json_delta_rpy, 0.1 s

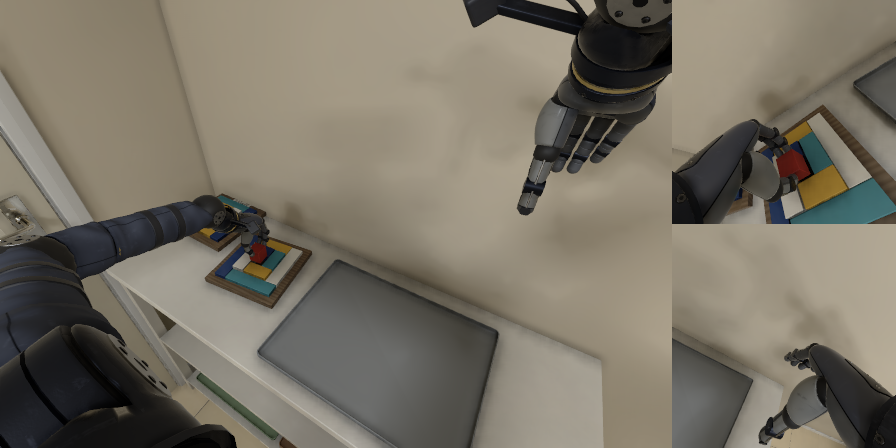R 506 55 1302, 0 0 -100, 100 0 0, 96, tips 15 -12 123, 21 106 124, 4 106 125, -13 107 122, -28 104 102. L 495 613 884, 1 0 -100, -97 -23 -2, 31, tips 15 -24 124, 24 -69 125, 6 -70 125, -10 -43 56, -22 -42 51. Base. Camera 118 52 1492, 62 47 -64, 60 -80 0

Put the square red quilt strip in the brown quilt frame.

{"left": {"position": {"x": 0.0, "y": 0.2, "z": -3.0}, "grip": 0.17}}
